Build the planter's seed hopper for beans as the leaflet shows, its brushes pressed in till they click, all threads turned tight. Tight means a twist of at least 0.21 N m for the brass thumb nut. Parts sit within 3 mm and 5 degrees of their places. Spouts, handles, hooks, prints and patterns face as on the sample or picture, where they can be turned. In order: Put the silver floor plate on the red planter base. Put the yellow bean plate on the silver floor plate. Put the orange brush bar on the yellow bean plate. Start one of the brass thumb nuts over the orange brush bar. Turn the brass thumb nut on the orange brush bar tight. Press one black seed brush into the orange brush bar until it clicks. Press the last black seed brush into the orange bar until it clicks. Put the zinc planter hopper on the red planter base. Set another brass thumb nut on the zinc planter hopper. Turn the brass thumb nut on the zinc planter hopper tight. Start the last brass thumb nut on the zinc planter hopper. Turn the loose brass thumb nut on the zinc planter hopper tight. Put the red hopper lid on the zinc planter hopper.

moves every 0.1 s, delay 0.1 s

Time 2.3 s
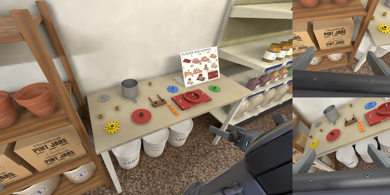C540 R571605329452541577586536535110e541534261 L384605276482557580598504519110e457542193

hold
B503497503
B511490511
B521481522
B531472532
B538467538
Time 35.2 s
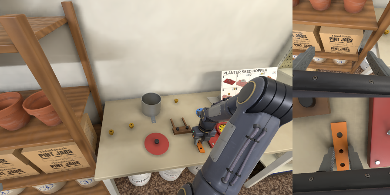C540 R574671352500600499599500512027e568550306 L384605276482557580598504519110e457542192

R503478501500494500500
R506473502500489500500
R509474502500485500500
R512478503500482500500
R514482504500481500500
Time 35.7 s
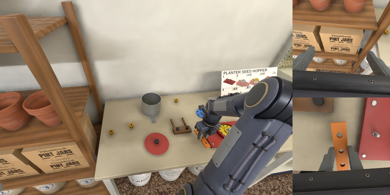C540 R577659353500600500595500530027e567546299 L384605276482557580598504519110e458542193

R516483505500481500500
R517484506500482500500
R517486506500482500500
R518488506500482500500
R520489506500481500500
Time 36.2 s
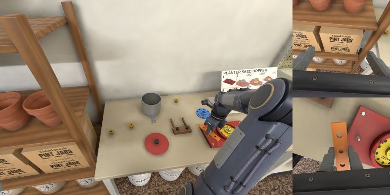C540 R586651356500600500579500561027e568546296 L384605276482557580598504519110e457542192

R520490506500481500500
R520491506500481500500
R521492506500482500500
R521493507500482500500e510506503
R521494507500482500500
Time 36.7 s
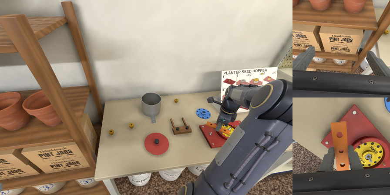C540 R597646360500600499553501585027e571548298 L384605276482557580598504519110e457542192

R522495506501482500500
R521496507501481500500
R521498507500481499500
R521499506500482499500
R522501506500481500500
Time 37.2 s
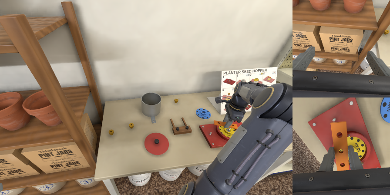C540 R609645365500600500521500598027e576552301 L384605276482557580598504519110e457542192

R522504506500481500500
R520508506500482500500
R516512505500486500500
R512516503500490500500
R506515502501494499500
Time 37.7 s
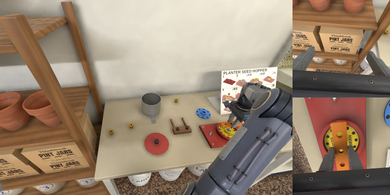C540 R620650368500600499489501599027e582559306 L384605276482557580598504519110e457542192

R502511500
R500506499500499500500
hold
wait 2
R499498499
hold
